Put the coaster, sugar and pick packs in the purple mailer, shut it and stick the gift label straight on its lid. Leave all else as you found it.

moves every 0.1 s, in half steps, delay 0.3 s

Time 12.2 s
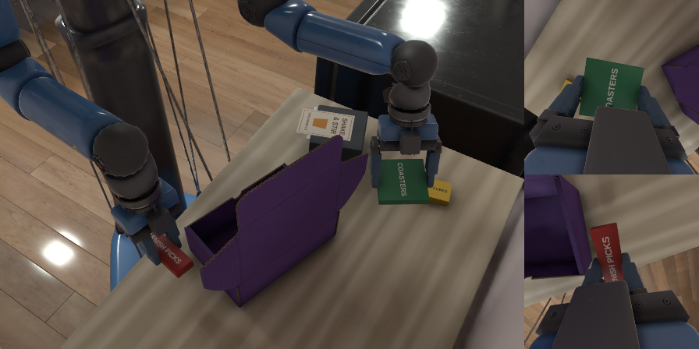C551 R458694368509599491427500432033e391638424 L562693407508595471400507496088e496642476

R497496506 L390496486492464500500
R499498501501502501500 L388500466489464502500
R500500500 L388502453488466505500
L389504449488468505500
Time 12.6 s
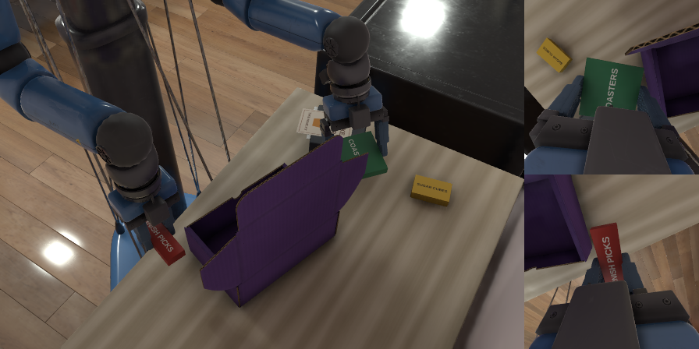C551 R456692372502600497423500436033e392639422 L539689412519594471405509469088e481640493

L395504449489470502500
L403504453490472504500
L425504462493480504500
L450502475494488503500
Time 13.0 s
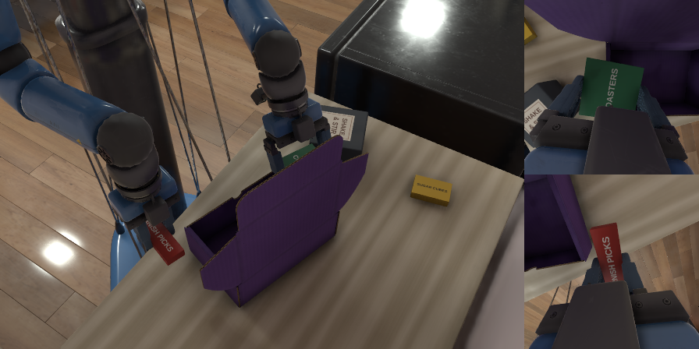C551 R456692372502600497423499436033e392639422 L518690403524592469415504448088e486639499

L474502486496494501500
hold
hold
hold
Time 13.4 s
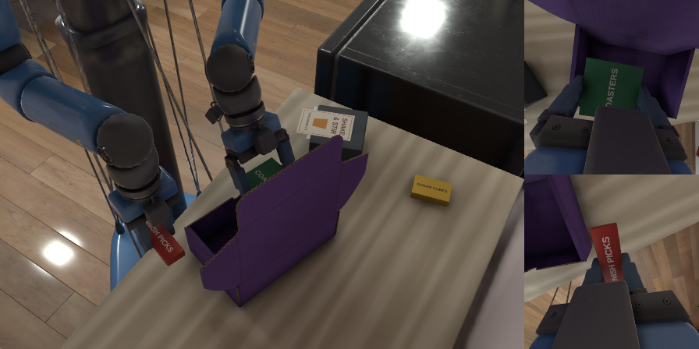C551 R456692371502600497423500436033e392639422 L503690396527590467423500436088e493640495

L513518491501500501500
L524540481
L519560483
L512574489
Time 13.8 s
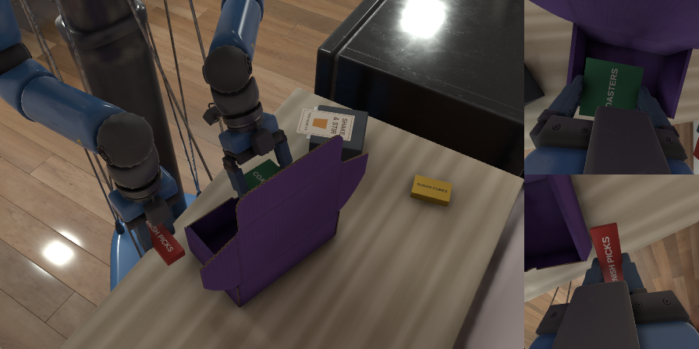C551 R456692372502600497423499436033e392639422 L504692395527591468423500436088e492641494

L506578495
L501572499500502500500
L500556500
L500538500500500500500
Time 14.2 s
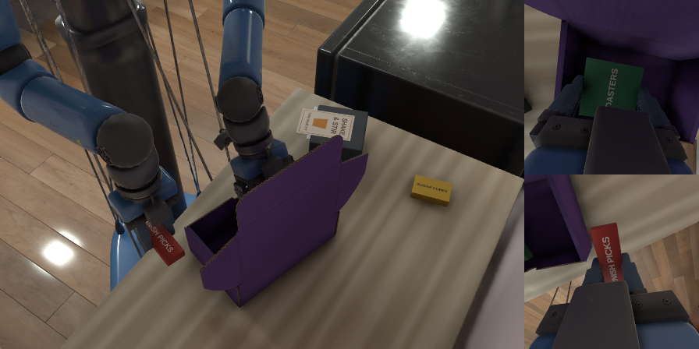C551 R456692371502600497423500436033e392639422 L508705393527591468423500436088e492641491

L500518500
hold
hold
hold
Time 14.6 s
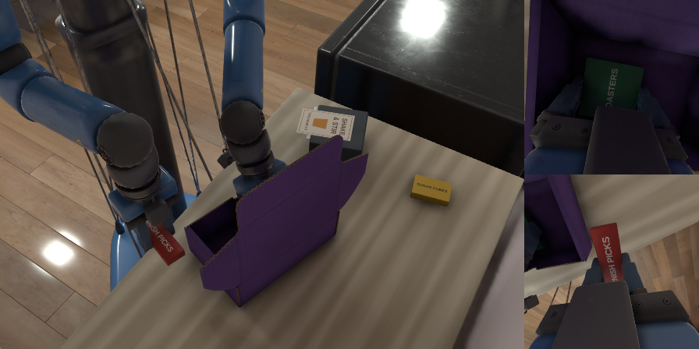C551 R456692372502600497423500436033e392639422 L508717392527591468423500436088e491641488

hold
hold
L499498501
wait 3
L500500500500500500506
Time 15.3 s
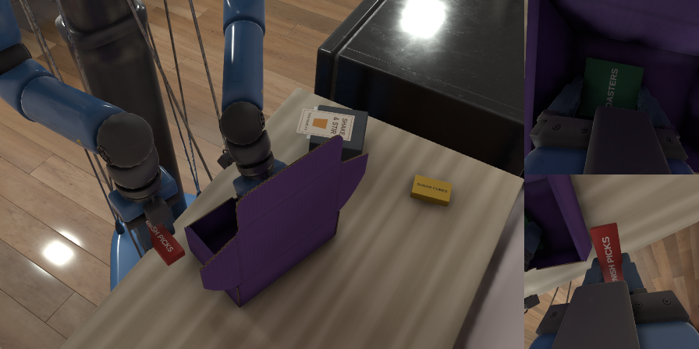C551 R456692372502600497423500436033e392639422 L508717393526591468423500436088e492641488

hold
hold
hold
R511498503499500496500 L500486500
R528498507495500488500 L500464503
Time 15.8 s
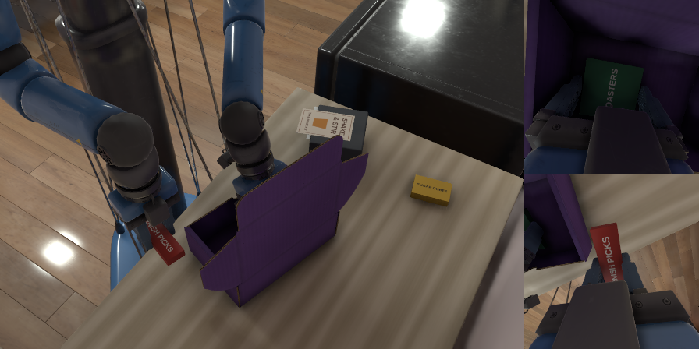C551 R456692372502600497423500436033e392639422 L508717393526591468423500436094e492641488

R546498512491498481500 L495442507
R567496520491498478500 L489422512499500499500
R581496527494500484500 L499420514500498500500
R586496530500500494500 L522432512501496501500
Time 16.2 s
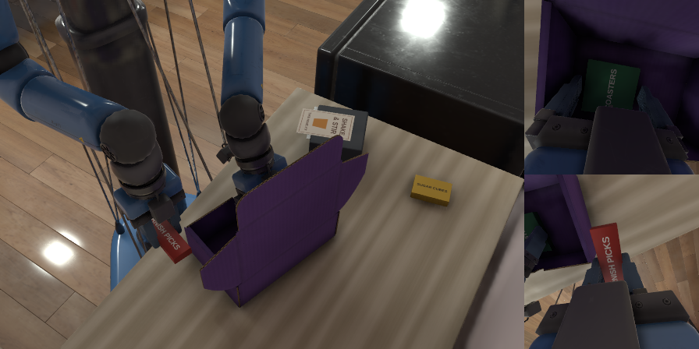C551 R462692373510599493424503436033e390639422 L507709393526591468423500436094e492641491

R582498528505500506500 L550450517501492504500
R570502523508500515500 L576470531501490507500
R550502519509500519500 L594488547503490506500
R532500514508500517500 L602498556503488503500
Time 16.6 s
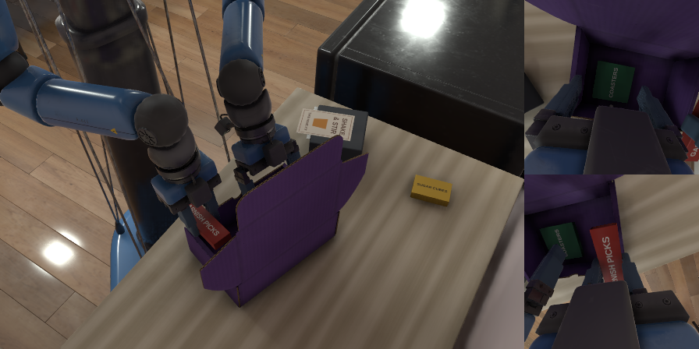C551 R480691379514599492424506436033e398641413 L512694397526591469425499434094e490641495

R517500509504500510500 L606504558504486502500
L605510556506484500500
L606518552504482499500
L610526544504480499500
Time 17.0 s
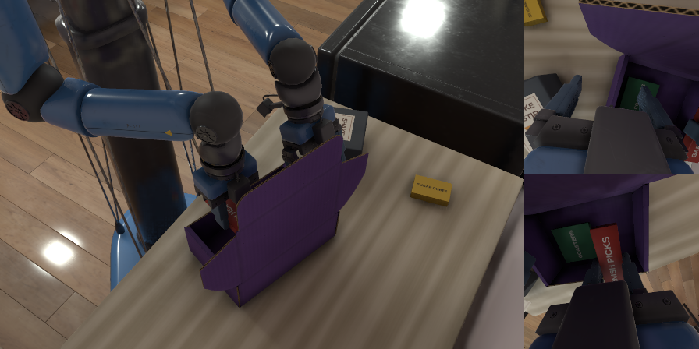C551 R489692382502600497423500436033e411642408 L534693408525593473432497427094e484640495

L612528531504476502500
L618526514503472503500
L617522502504472502500
L609518496504472502500
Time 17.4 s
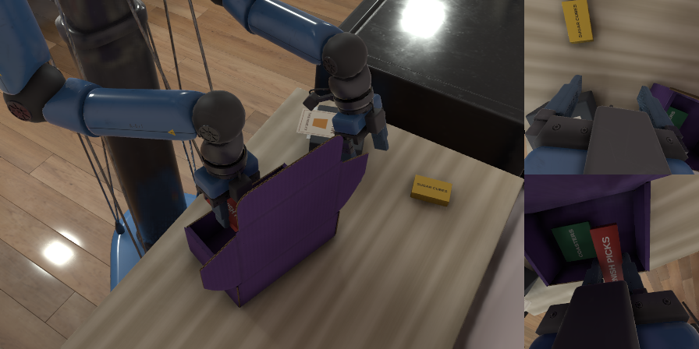C551 R488692382503600497423500436033e411642408 L558698417527594479443498418094e485641485

L591512493503476500500
L565508495503482500500
L537504496503490500500
hold
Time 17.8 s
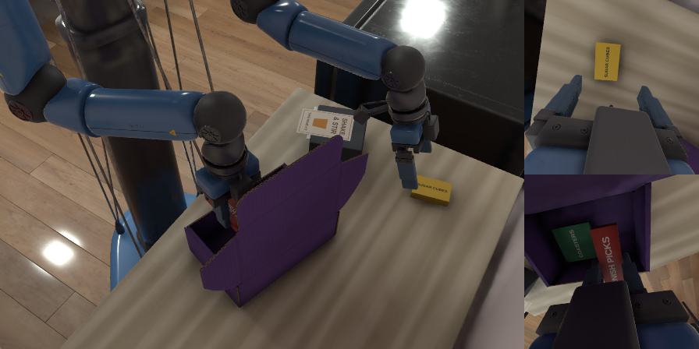C551 R488692382502600497423500436033e411642408 L579702417528595486459499409094e497642475

hold
hold
L500500500
R506508495 L501508499500500500478
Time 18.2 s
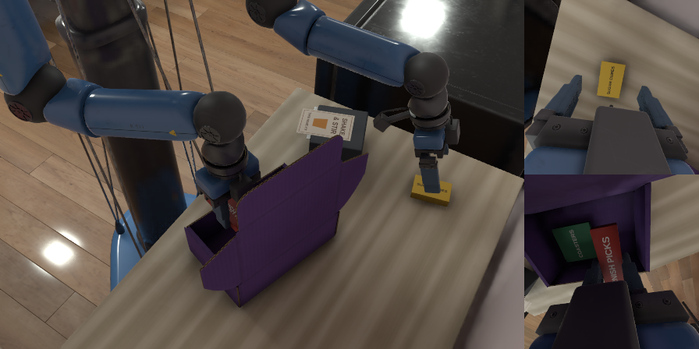C551 R488692382502600497423500436033e411642408 L586703416529595490465500406094e505640469

R515526481 L501520499500498500500
R518548475501500501500 L504532499
R515568481 L506542497
R509578489 L506544497
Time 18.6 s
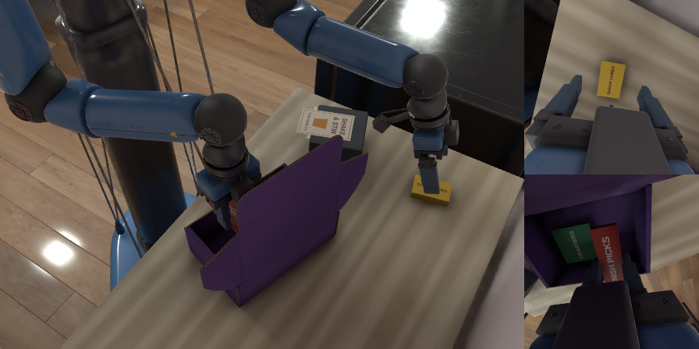C551 R489693381502600497423500436033e412642408 L586704416529595490465500406093e505640469

R504576496 L503540497
R500564500 L501530499
R499546501 L500522500
R500526500 L501516501
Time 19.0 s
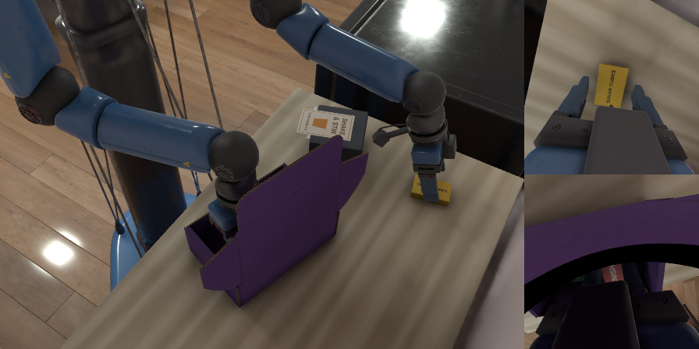C551 R492711377501600498423500436033e417642406 L588714416529595490466500406072e508640467

R500510500
hold
hold
hold
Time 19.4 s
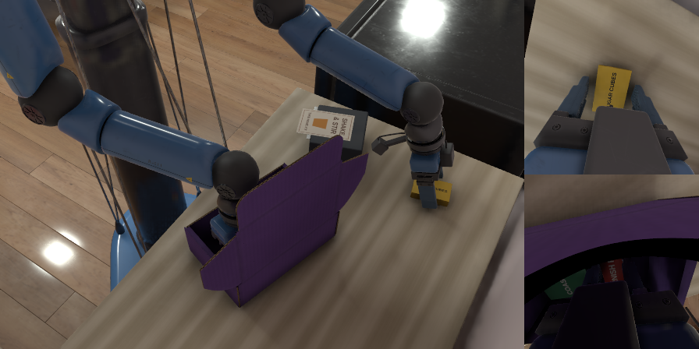C551 R492718377502600497423500436033e418642406 L588718416529595490466500406072e509639467

hold
R500500500500500500511 L500500500500498500473
hold
hold
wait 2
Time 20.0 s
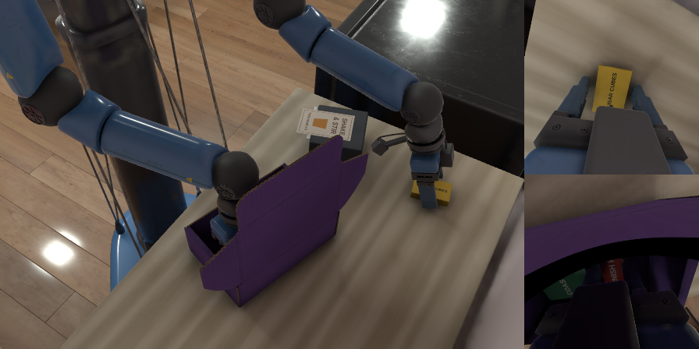C551 R492718377502600498423500436033e418642406 L588718416529595490467500406070e509639467

hold
R500496500 L500494500
R500482500 L500476500
R499464501 L493458498497502500500
R494448505 L465462497494510500500
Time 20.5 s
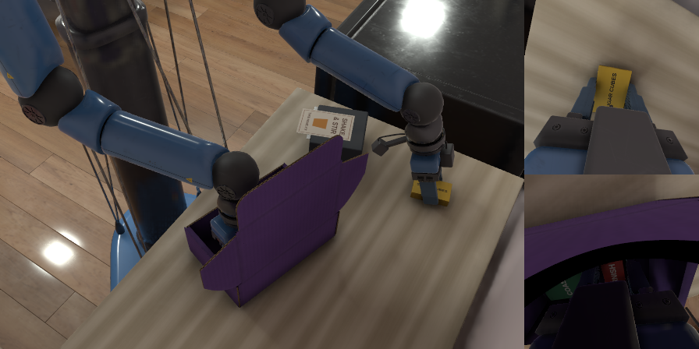C551 R492718377502600498423500436044e418642406 L588718416529595490467500406049e509639467

R490440509499498499500 L432474494493518498500
R487440509497494494500 L404476490490524498500
R487444504495488488500 L390472486490528498500
R486450494492480483500 L386468487492528497500
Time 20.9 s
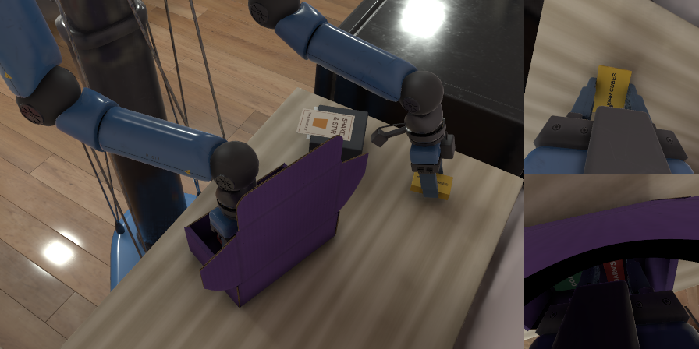C551 R492711378502600497423500436044e416642406 L585711415529595487464498407049e505640469

R487456482490472477500 L387466489493528498500
R480466475487466477500 L390458495497524500500
R473476470484462479500 L391452496503520503500
R466486466483462481500 L393454486504518504500
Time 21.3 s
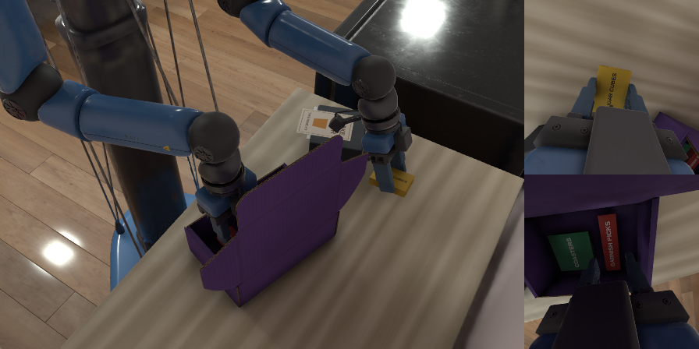C551 R489697378514599494432505427044e404642411 L559704413527593474444493418049e485641486

R459492461484462482500 L395460474504516504500
R458494460487462482500 L394472461503514503500
R458496460487462482500 L396484451504512502500
R462498464490466482500 L402494448507510499500
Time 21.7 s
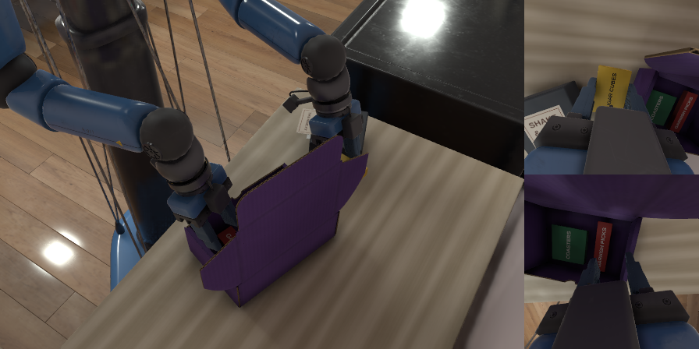C551 R482692371532594489457504410044e393640419 L535694410522593472432494427049e482640497

R470498470494472484500 L410498452507510499500
R478498479496480487500 L431498463507508499500
R485498487499486490500 L454500476504504499500
R492498494499492496500 L476500489
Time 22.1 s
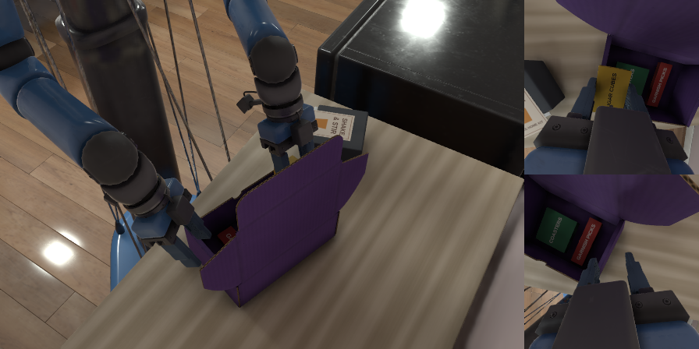C551 R473691363547588492482501402044e394638429 L512691401520594474426497433049e490641494

R499498499 L493500495
hold
R500500500
hold
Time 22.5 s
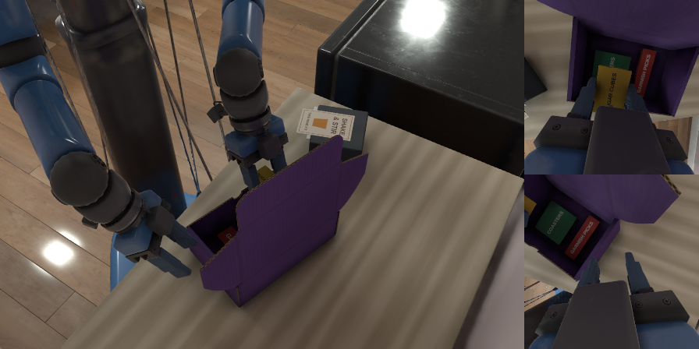C551 R470691360553585496491500400044e396638430 L504691397520595476424499435049e492641491

hold
hold
L501498499
hold
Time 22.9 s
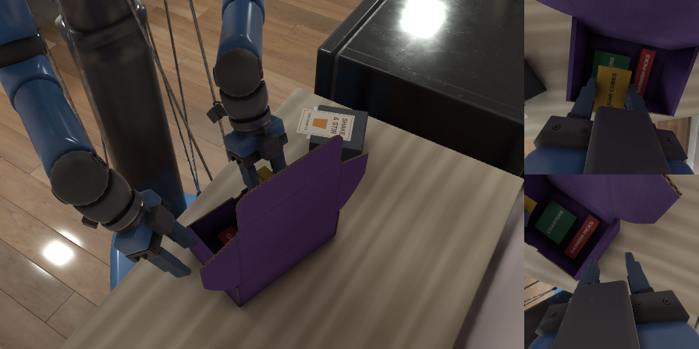C551 R470691360553585495491500400044e396638430 L504691396520595476424499435049e491641490

L500500500
hold
hold
L508514490503502500500
L518534481
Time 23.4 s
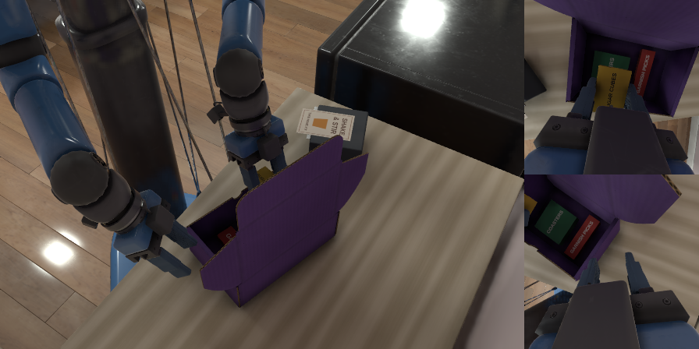C551 R470691360553585495491500400044e396638430 L504691396520595476424499435049e491641490

L518552481
L512562486
L507564493
L501560499
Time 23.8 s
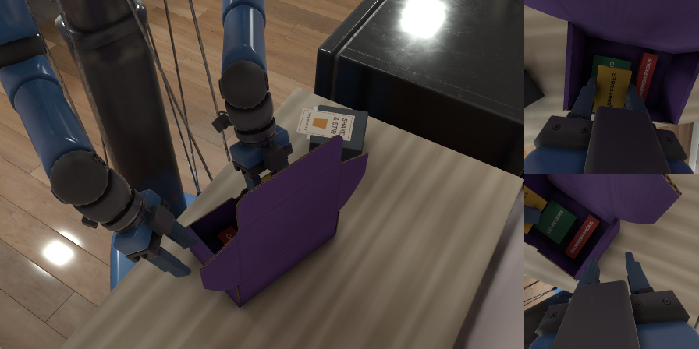C551 R470691360553585495491500400044e396638430 L507698393520595477423500436049e491642486

L500546500
L500530500500502500500
L499514501
L499504501
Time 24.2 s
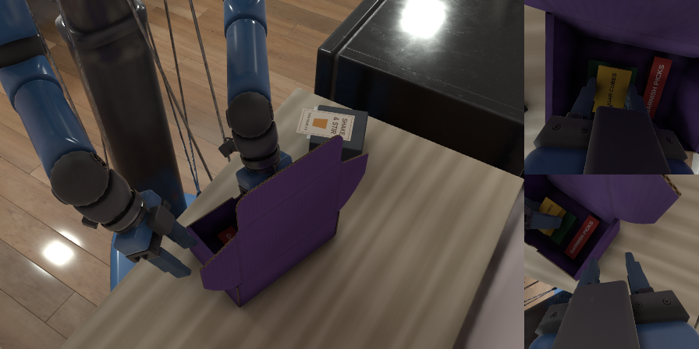C551 R470691360553585495491500400044e396638430 L508711392520595477423500436049e491642484

hold
hold
hold
hold
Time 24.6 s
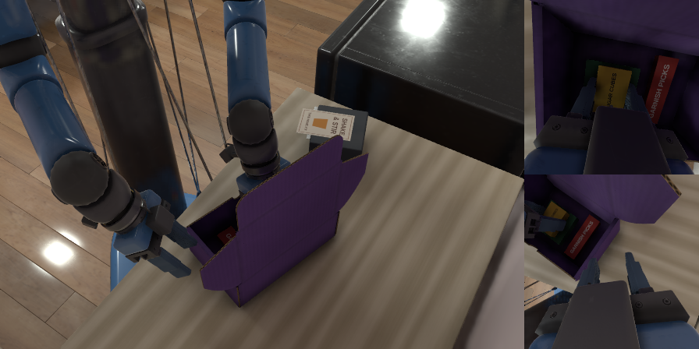C551 R470691360553585495491500400044e396638430 L508713392519595477423500436049e491642484

hold
hold
L500498503
hold
hold
hold
L499500499500500500511
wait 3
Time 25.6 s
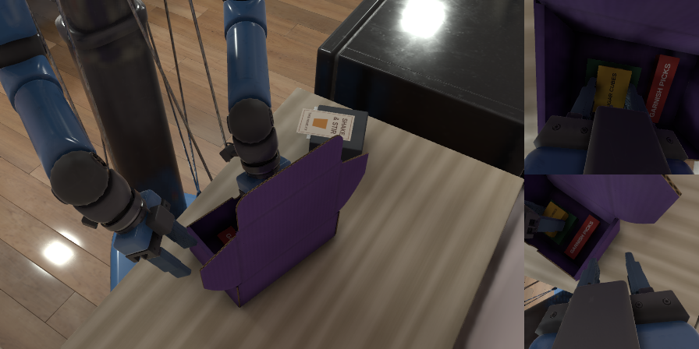C551 R470691360553585495491500400044e396638430 L508713393519595477423500436049e491642485

hold
hold
R504494507497500503500 L501488501
R513488518491496508500 L501466501
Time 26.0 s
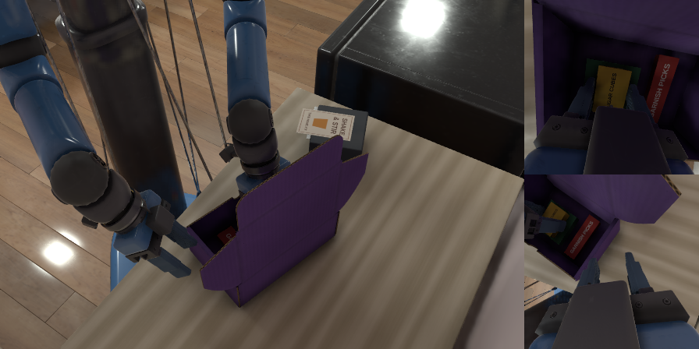C551 R470691360553585495491500400044e396638430 L507713392519595477423500436060e491642484

R525474534484492512500 L497444506497502500500
R534458553482486513500 L495430515493506501500
R539448561490478507500 L502418526489518502500
R538442560504472496500 L517406531486532502500
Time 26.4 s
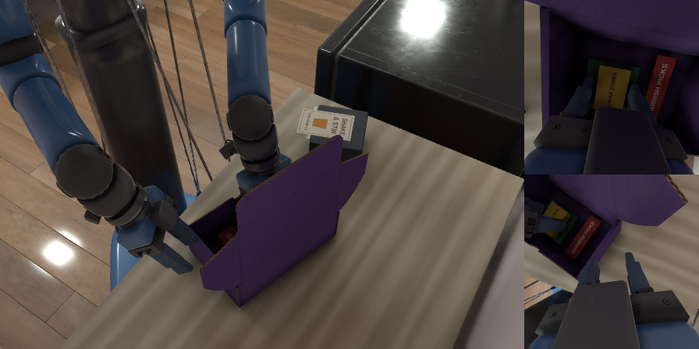C551 R472689363549587492493495400044e392638429 L508708393519595476423500437060e491642487

R532446550515470487500 L524400532487538498500
R520456534522474480500 L523402531491538490500
R510468518525480480500 L519420526495532488500
R505478509521486484500 L512442519499522490500
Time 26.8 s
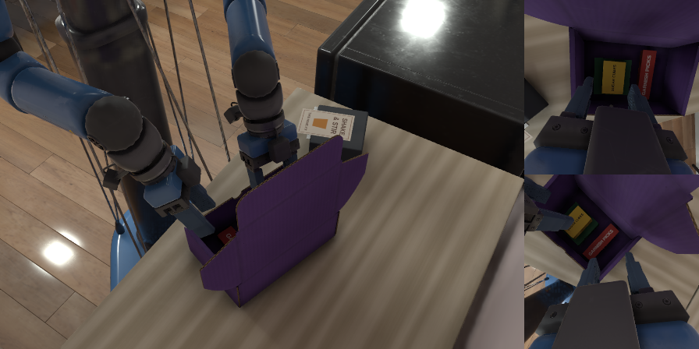C551 R481677375549587498511491401044e389638424 L509689398513593465413494451060e488640499

R503488503512492489500 L508466509499514493500
L504486504
hold
hold
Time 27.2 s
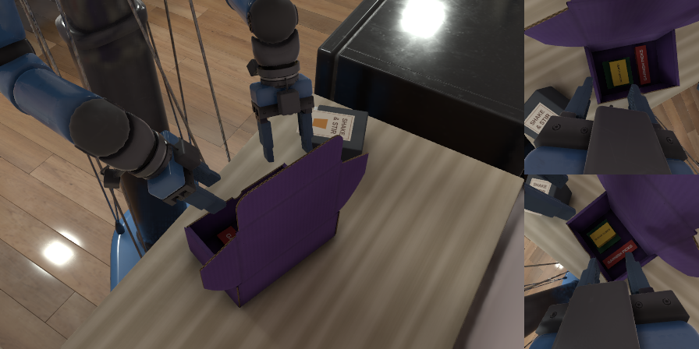C551 R483671379559579518524504403044e394639426 L513673403512591459404499471060e485639502

hold
B498498501
B493494503
B487488507
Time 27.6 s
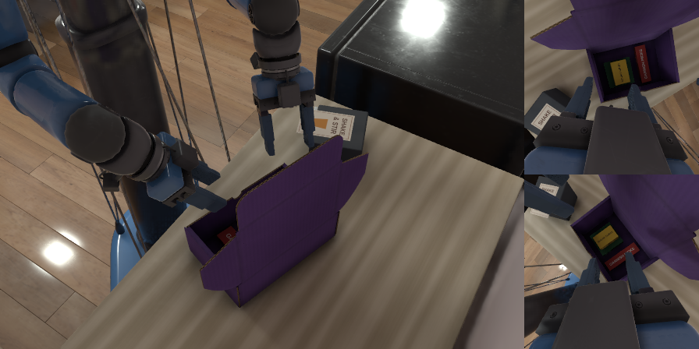C551 R483671379560578519525504403044e394639425 L513672404511590459404500472060e485639503

B481481511
B476476514
B472472516
B469470518
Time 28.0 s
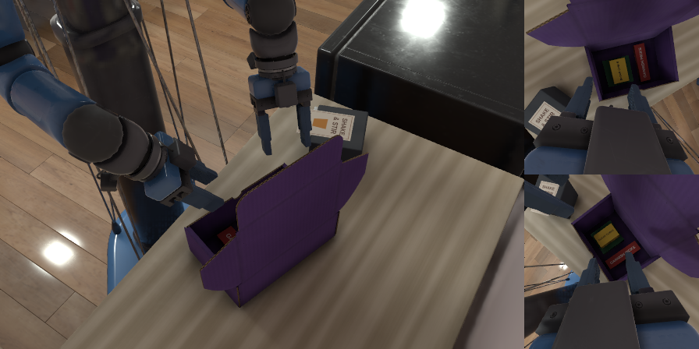C551 R480671380559578520526505404044e388639425 L510672405512590459404499471060e477639504

B467468519
B467468519
B469469518
B471471517
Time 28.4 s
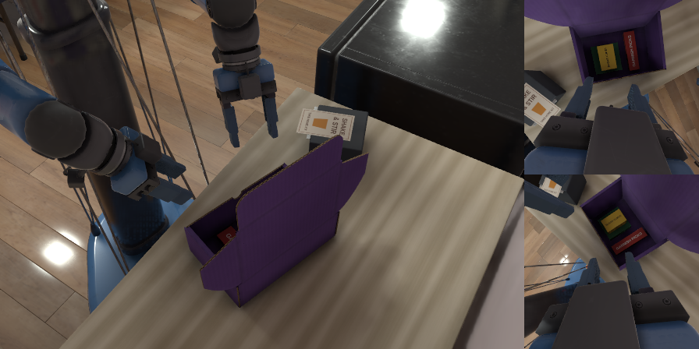C551 R465671384558578523531504405044e370639424 L493672411514590460406500466060e455639508

B474475515
B478479512
B484485509
B491491506
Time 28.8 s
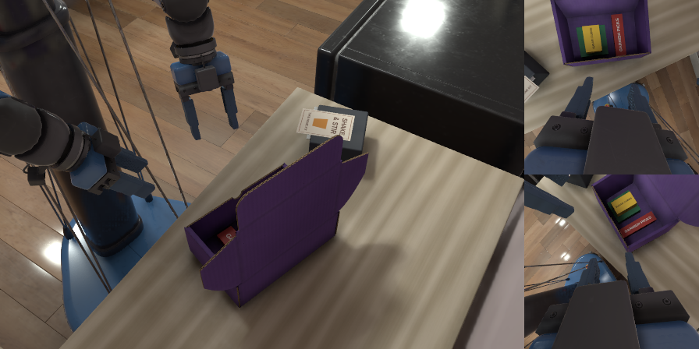C551 R449671387557578526536504407044e354639422 L476672415517590460408500461060e434639510

hold
hold
hold
hold
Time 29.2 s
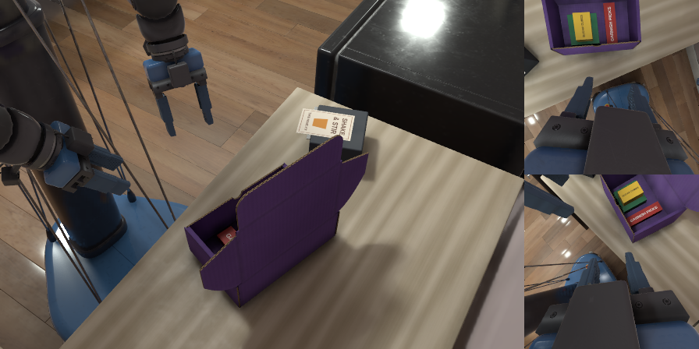C551 R442671388556578527538504408044e348639421 L468671417518590461409500459060e427639510

hold
hold
hold
hold
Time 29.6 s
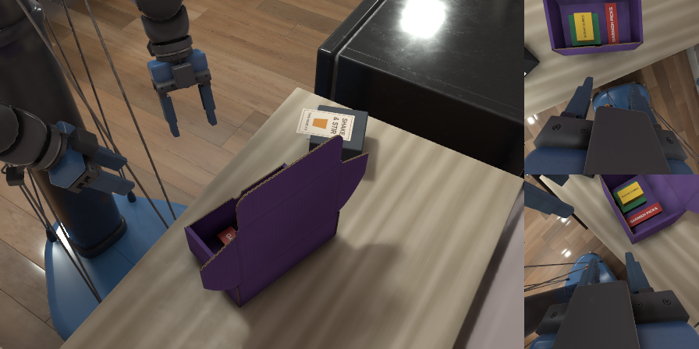C551 R444671388556578527538505408044e349639421 L470672417517590461409499459060e427639510

hold
R507498499499500501495 L507500499500502500466
R524488497494500503500 L529494493503512497500
R544476492487498504500 L555488483506524492500
